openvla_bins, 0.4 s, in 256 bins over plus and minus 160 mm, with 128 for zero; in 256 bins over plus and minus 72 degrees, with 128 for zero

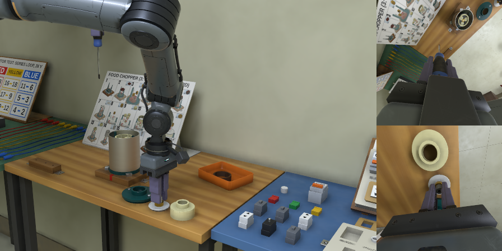R -77 186 1123, -1 96 27, -56 22 -80, 16. L -286 -295 1346, -2 96 27, -9 26 -96, 30. Base. Camera 514, 1 -96 -27

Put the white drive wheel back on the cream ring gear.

128 122 126 128 128 128 1 128 128 128 128 128 128 1 128 128 128
